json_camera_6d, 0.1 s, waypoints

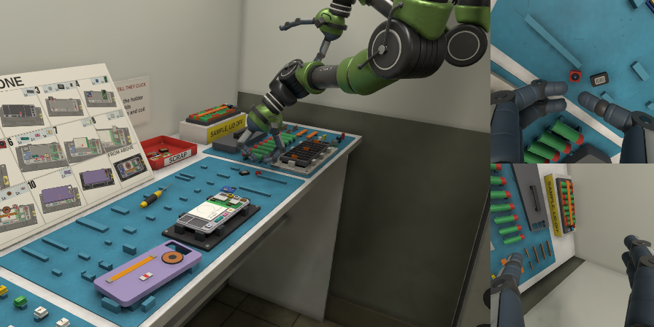R 157 -340 1285, -70 44 56, -52 -86 1, 126, tips 0 -75 146, 12 74 147, -12 74 147. L 37 -3 1144, -11 93 34, -98 -5 -18, 12, tips 0 15 130, 12 -14 131, -12 -13 130. Base. Camera 425, 6 -93 -35
{"right": {"position": [0.157, -0.340, 1.285], "rotation": [-0.485, 0.281, -0.828, -0.518, -0.855, 0.013], "gripper": 0.126, "thumb": [0.000, -0.075, 0.146], "index": [0.012, 0.074, 0.147], "middle": [-0.012, 0.074, 0.147]}, "left": {"position": [0.037, -0.003, 1.144], "rotation": [0.153, 0.353, -0.923, -0.982, -0.047, -0.181], "gripper": 0.012, "thumb": [0.000, 0.015, 0.130], "index": [0.012, -0.014, 0.131], "middle": [-0.012, -0.013, 0.130]}, "base": [0.000, 0.000, 0.000]}

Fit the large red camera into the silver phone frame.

{"right": {"position": [0.157, -0.340, 1.286], "rotation": [-0.487, 0.281, -0.827, -0.516, -0.856, 0.013], "gripper": 0.126, "thumb": [0.000, -0.076, 0.146], "index": [0.012, 0.074, 0.147], "middle": [-0.012, 0.074, 0.147]}, "left": {"position": [0.035, 0.022, 1.144], "rotation": [0.106, 0.356, -0.929, -0.988, -0.072, -0.140], "gripper": 0.012, "thumb": [0.000, 0.015, 0.130], "index": [0.012, -0.014, 0.130], "middle": [-0.012, -0.014, 0.130]}, "base": [0.000, 0.000, 0.000]}
